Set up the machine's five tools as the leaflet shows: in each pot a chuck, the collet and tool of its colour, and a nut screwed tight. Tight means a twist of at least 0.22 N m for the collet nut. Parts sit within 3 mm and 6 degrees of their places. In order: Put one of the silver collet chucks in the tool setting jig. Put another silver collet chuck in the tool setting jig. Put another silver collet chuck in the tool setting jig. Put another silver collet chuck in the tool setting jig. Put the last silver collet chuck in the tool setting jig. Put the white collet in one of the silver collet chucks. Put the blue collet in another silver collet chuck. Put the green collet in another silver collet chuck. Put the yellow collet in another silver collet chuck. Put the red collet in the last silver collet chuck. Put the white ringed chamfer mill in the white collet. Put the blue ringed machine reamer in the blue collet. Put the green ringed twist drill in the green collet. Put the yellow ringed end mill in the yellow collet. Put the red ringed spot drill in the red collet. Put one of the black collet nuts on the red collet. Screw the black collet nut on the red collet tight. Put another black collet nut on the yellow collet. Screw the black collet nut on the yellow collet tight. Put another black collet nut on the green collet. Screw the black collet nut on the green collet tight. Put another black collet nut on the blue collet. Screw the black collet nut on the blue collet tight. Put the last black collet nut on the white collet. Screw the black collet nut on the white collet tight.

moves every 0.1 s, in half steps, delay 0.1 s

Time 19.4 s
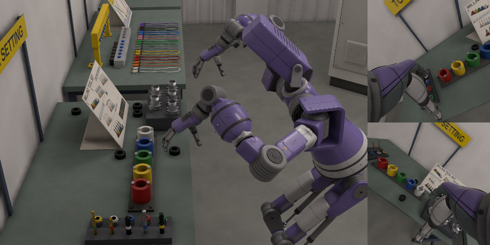C530 R526722739500600500401500488096t515488623i521606624m504606625r487607622e599690797 L499733616500600500599500511096t515512623i521394624m504394625r487393622e567721569

hold
R500494500 L500492500e494506506
R500478500e500484500 L500476500e485514517
R501462502e500472500 L501462502e479514526
R501456502e503462501 L501458502e481506529
R500462500e503458501 L500464500e485500529
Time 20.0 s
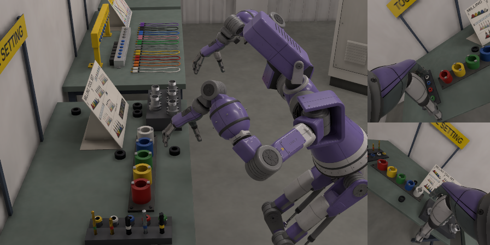C530 R526714739500600500401500488096t515488623i521606624m504606625r487607622e599684796 L499726617500600500599500511096t515512623i521394624m504394625r487393622e563723574

R499480498e500470500 L499480498e490508525
L497496499e490516521
Le493514512
R500500500
hold
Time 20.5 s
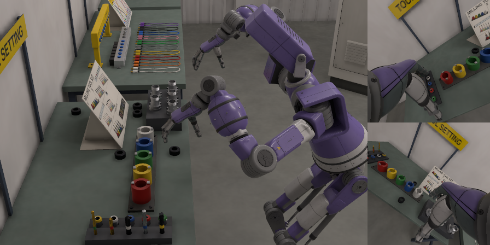C530 R526712739500600500401500488096t515488623i521606624m504606625r487607622e599680797 L499724616500600500599500511096t515512623i521394624m504394625r487393622e561725578

hold
L516496487e516490480
L534490471500498500500e535478458
L553486454500496500500e560466438
L564486444500496500500e579458430
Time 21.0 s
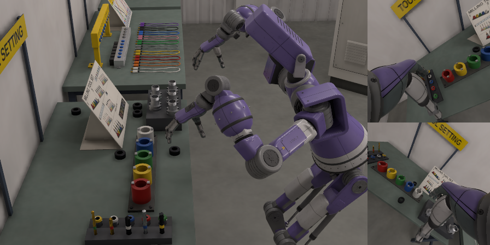C530 R526712739500600500401500488096t515488623i521606624m504606625r487607622e599680797 L505722611500600500599500513096t515512623i521394624m504394625r487393622e569721570

R500500500 L571486437500494500500e595456429
L576486434502494499500e600470438
L578488433502494499500e597482452
L578488433502494499500
L578490433499492498500
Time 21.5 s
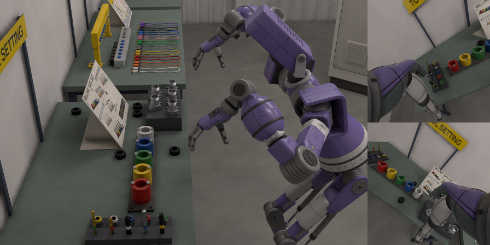C530 R526712739500600500401500488096t515488623i521606624m504606625r487607622e599680797 L526719594499600500598501518096t515512623i521394624m504394625r487393622e595714555

L577490431499492498500
L577492431500492500500
L576494434502494499500
L578498433502494499500
L576502434500494500500
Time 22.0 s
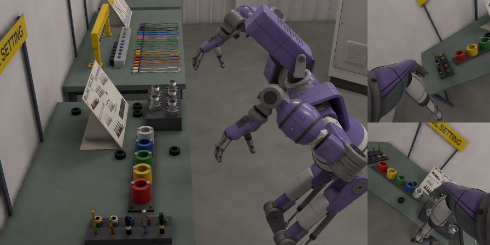C530 R526712738500600500401500488096t515488623i521606624m504606625r487607622e599680797 L547717576500600500597500524096t515512623i521394624m504394625r487393622e631704553

L570510438500494500500
L562516445500494500500
L543522463
L523524480
L506516491
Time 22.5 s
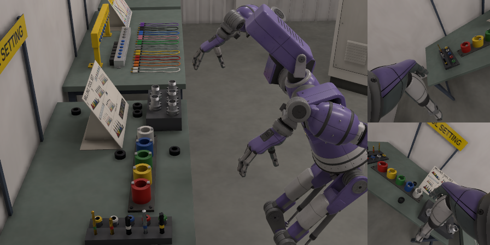C530 R526712739500600500401500488096t515488623i521606624m504606625r487607622e599680797 L560722564499600500596501528096t515512623i521394624m504394625r487393622e654698561

L501506497
hold
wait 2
Rr500499500
Ri501500500m501500500r500480501
Ri502500500m502500500r501448487
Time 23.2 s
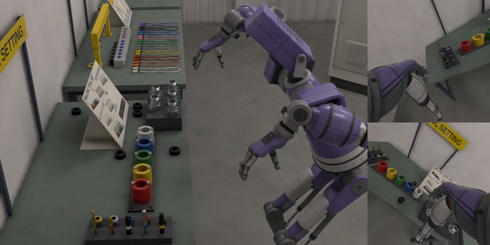C530 R526712739500600500401500488096t515488623i521606624m504606625r487602622e599680797 L560723564500600500596500528096t515512623i521394624m504394625r487393622e655698562

Rr502437457
Ri502500500r502457447
Rr502485460
Rr501498486
Rr500500495
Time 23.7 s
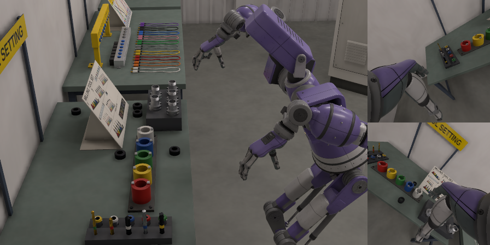C530 R526712739500600500401500488096t515488623i524605624m506606625r490540569e599680796 L560723564500600500596500528096t515512623i521394624m504394625r487393622e655698562

Rr500501497
R499500498497500499500
R498502494494498499500
R499502487487498499500e502504503
R499502479480498499500e505506504
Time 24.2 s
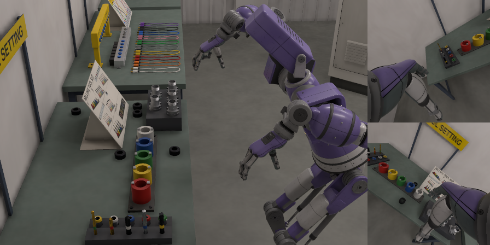C530 R526712737501600495401500488096t515488623i524605624m506606625r490540566e599681797 L560723564500600500596500528096t515512623i521394624m504394625r487393622e655698562

R498500475475496497500e503512505
R497498469467496497500e503518508
R493492464458498498500e503520508
R490486459451498498500e504524509
R487480458446498497500e504526509
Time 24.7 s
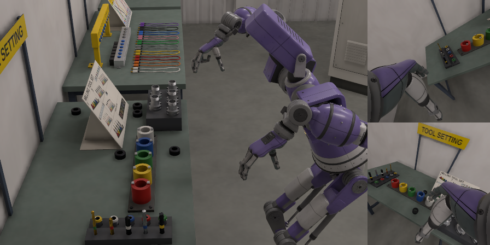C530 R524710727504593463401498485096t515488623i524605624m506606625r490540566e600685799 L560723564500600500596500528096t515512623i521394624m504394625r487393622e655698562

R483470459438500497500e501528509
R476456463432504498500e499532510
R470446472428510499500e497536509
R461436484422514498500e497538509
R452430503417518496500e497540509
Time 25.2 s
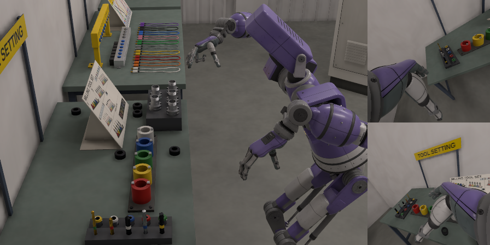C530 R517696716502552415400493494096t515488623i524605624m506606625r490540566e600693801 L561723564500600500596500528096t515512623i521394624m504394625r487393622e655698562

R440430522414524496500e493538507
R427434545412530493500e490538507
R415448571411538488500
R409470592414544484500
R403496612416550480500
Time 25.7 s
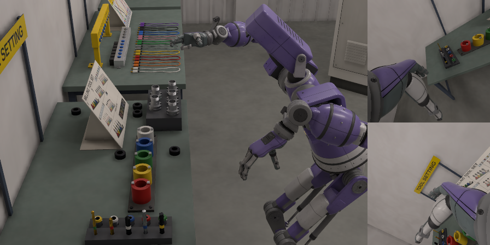C530 R496678730474477406404509525096t515488623i524605624m506606625r490540566e597704803 L560723564500600500596500528096t515512623i521394624m504394625r487393622e655698562

R404532624419554474500
R408570631423560466500
R420606630431564459500e469542496
R437636624438564452500e470532493 Le494506499
R456654616441566450500e464526492
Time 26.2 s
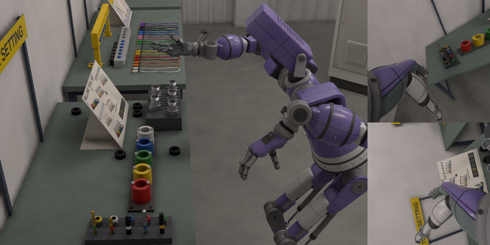C530 R472697765424448461435560547096t515488623i524605624m506606625r490540566e590713802 L560723564500600500596500528096t515512623i521394624m504394625r487393622e655698561

R468654623430576447500e451526486
R478600621418578462500e439520480
R485530614403582486500e432506475
R493484600392584506500e426492469
R504484576391582511500e433480470
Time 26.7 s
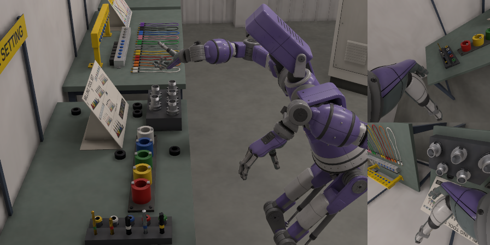C530 R465718800419479554478597505096t515488623i524605624m506606625r490540566e574716796 L560723564500600500596500528096t515512623i521394624m504394625r487393622e655699561

R515516557394574502500e444476472
R522546538400564493500e463478479
R526558521410554489500e476482485
R528556506414548489500e481482489
R528544492420544490500e485482491
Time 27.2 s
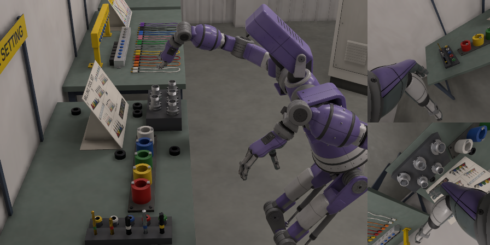C530 R473731810463549579466572440096t515488623i524605624m506606625r490540566e565710791 L560723564500600500596500528096t515512623i521394624m504394625r487393622e655699561

R524528482427540490500e484488489
R521516477430538491500e484488489
R518504472437532491500e485484491
R514494470441530493500e490486492
R510488472448526493500e490488492
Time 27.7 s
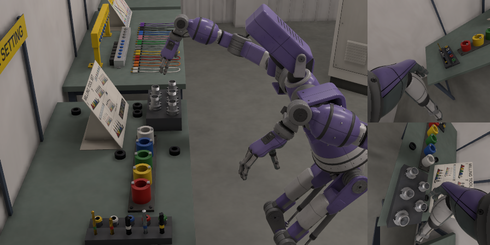C530 R479736802491590542447531421096t515488623i524605624m506606625r490540566e561707788 L560723564500600500596500528096t515512623i521394624m504394625r487393622e655699561

R507484474453522494500e490490492
R508482478459518495500e492488495
R505480482465516497500e495488496 Le504494502
R503482486472512497500
R502486489479508497500
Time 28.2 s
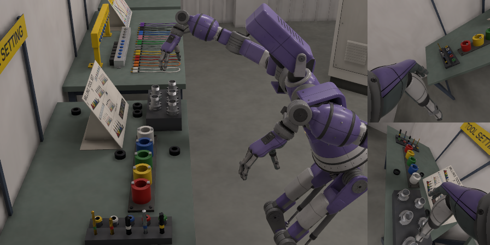C530 R481732795499600507435505424096t515488623i524605624m506606625r490540566e559704787 L561723564500600500596500528096t515512623i521394624m504394625r487393622e655698562

R500488493486506500500
R501494497493504500500
R502498499497502499500
hold
hold
hold
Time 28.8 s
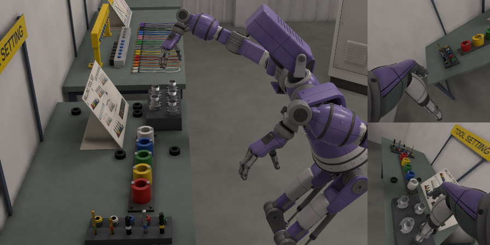C530 R482730793500600500433500426096t515488623i524605624m506606625r490540566e559704786 L560723564500600500596500528096t515512623i521394624m504394625r487393622e655698562

R501524502t500505501i500492501m500494500
R499550503t500511501m500489500
R498574501t500508501i500493501m500488500
R500590500t500506500i500495500m500495500
R500594500t500504501i500497500m500499500e519530514
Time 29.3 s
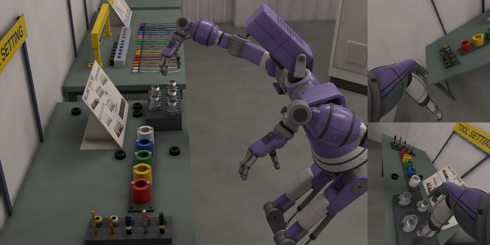C530 R482745793500600500433500426083t515497624i524596626m506595625r490540566e562711789 L560723564500600500596500528096t515512623i521394624m504394625r487393622e655698562

R501590502t500519501i499491501m500492500r500500498e514526510
R500570500t500503500i500499500m500498500r500499500
R500546500t500514500i500493501m500493500r500500499
R500522500t500491499i500503499m500503500r500500501
hold
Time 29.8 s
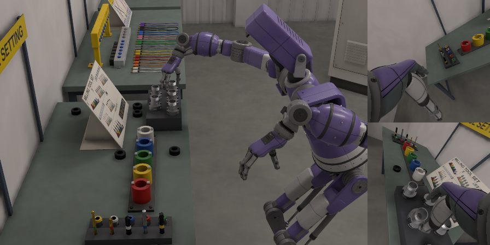C530 R482761794500600500433500426064t515510625i524589626m506589625r490540565e564716790 L560723564500600500596500528096t515512623i521394624m504394625r487393622e655698562

Ri500504499
hold
hold
R500518500t500502500i500497500m500497500
R500536500t500505501
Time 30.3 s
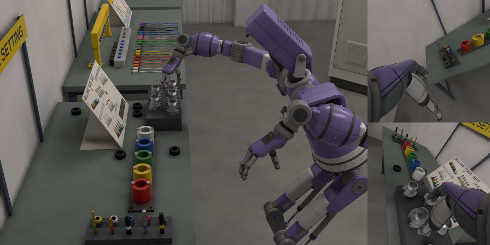C530 R482762794500600500433500426077t515501624i524592625m506593625r490540566e564716790 L561723564500600500596500528096t515512623i521394624m504394625r487393622e655698562

R500550500t501520500i500490501m500490499r500500498
R500552500t500501500i500499500m500499500r500500501
R500552500500498500500t500514499i500491500m500492499r500500499
R500552500t499497499i500500499m500498500r500500501
R499546498t500501499i500496499m500495500
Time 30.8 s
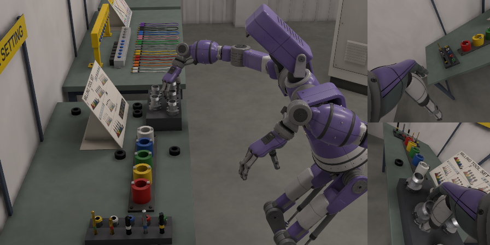C530 R482776794500600500433500425054t515514625i524583625m506583625r490540565e563722789 L561723564500600500596500528096t515512623i521394624m504394625r487393622e655698562

R500534500t500502500i500499500m501496501
R500524500t501511499i500495500m500497500r500500499
Rt501513499r500500498
Rt501513499i500495500m500496499r500500497
Rt501513499i499494500m500495499
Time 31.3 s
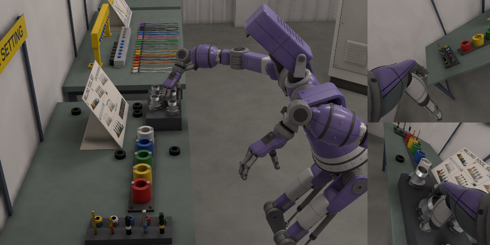C530 R482781794500600500433500426057t515512624i524584625m506584625r490540563e563724788 L561723564500600500596500528096t515512623i521394624m504394625r487393622e655698562

Rt502514499m500494499
Rt502515499i499493500r500501499
Rt502516498m500494499r500501499
R500490500t502517498i499492500m500493499r500501499
R500470500t502518498i499491500m500492499r500500499
R499444498t502519497r500500499
R501420497t502520497i499489499m500491498r500500499
R502418496t501519496i500488498m500490498
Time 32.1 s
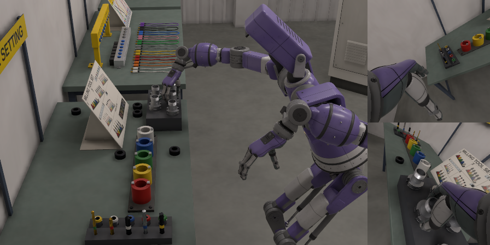C530 R481773794500600500433500426040t516523623i523578625m506578624r490541561e564720790 L560723564500600500596500528096t515512623i521394624m504394625r487393622e655698562

R498420494t501516497i500490499m500491499r500500499
R493416478m500492499e501468502
R489416457t500509498i500493499m500492499e500466500
R487426435t498488504i501502501m500503502r500499506
R489458450t498491504i501500501m500500502
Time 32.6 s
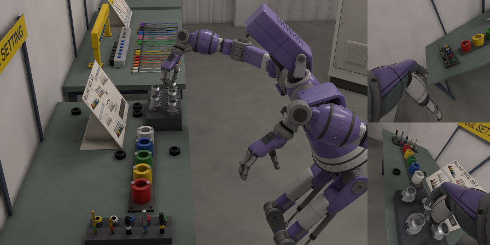C530 R480751787500600500433500426009t517540620i523565624m506565622r490541560e564712790 L561723564500600500596500528096t515512623i521394624m504394625r487393622e655698562

R495490482t499493504i501500502m500500503
Rt500501501i500497501m500497501
Rt500504500i500495500m500496500
Rt500505500i500494500m500495500
Ri500494500m500495500
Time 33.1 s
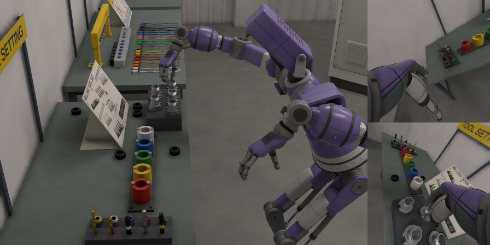C530 R479748783500600500433500426015t515533624i524563626m506565625r490540566e564712790 L561723564500600500596500528096t515512623i521394624m504394625r487393622e655698562

R500500500t500504500i500494500m500495500
Rt500504500i500494500m500495500
Rt500504500i500494500m500495500
Rt500504500i500494500m500495500
R500502504t500496500i500503500m500501500
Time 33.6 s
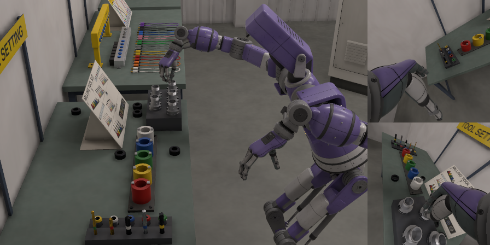C530 R479748782500600500433500426001t515539624i524554626m506557626r490540566e564712790 L560723564500600500596500528096t515512623i521394624m504394625r487393622e655698562

R504508521t500489500i500511499m500508500
R509518537t500484500i500517500m500514500
R511538547t500482500i500518500m500517500
R510554546t500482500i500519500m500518500
R507552529t500481500i500518500m500518500
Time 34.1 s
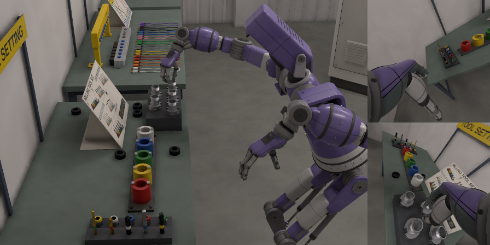C530 R481753791500600500433500426033t515523625i524571626m506572625r490540566e564714790 L561723564500600500596500528096t515512623i521394624m504394625r487393622e655698562

R503542512t500481500i500518500m500518500
R500524504t500486500i500513500m500513500
R500508500
hold
hold
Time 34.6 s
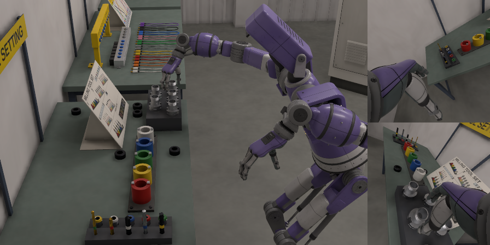C530 R482761793500600500433500425077t515501625i524593626m506593626r490540566e564716790 L560723564500600500596500528096t515512623i521394624m504394625r487393622e655698562

hold
R500518500t500504500i500497500m500496500
R500536500500502500500
R500548500
R500552500t500505500m500498500r500500499
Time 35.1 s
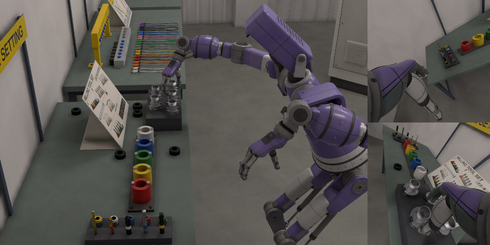C530 R482767793500600500433500426071t515504625i524590626m506589626r490540566e565719790 L560723564500600500596500528096t515512623i521394624m504394625r487393622e655698562

R500554500t500516500i499493500m500492499r500500497
R500554500t500503500i500497500m500498500r500499500
R499546498t500503500i500497500m500495500r500500501
R499536498t500502499i500497499m500495500
R499522498t500498500m500495500
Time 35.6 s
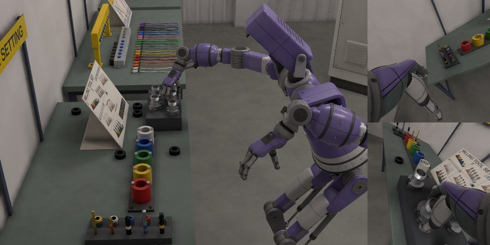C530 R482780793500600500433500426060t515510625i524585626m506584625r490540566e564724789 L561723564500600500596500528096t515512623i521394624m504394625r487393622e655698562

Ri500496500m501500500
Rt500508499i500497500m500497499
Rt502527496i499488499m500488497r500500498
Rt503542490i498480497m499480495r500500497
Rt504546487i498477496m499477494
Rt504546486i498476496m500476494r500500497
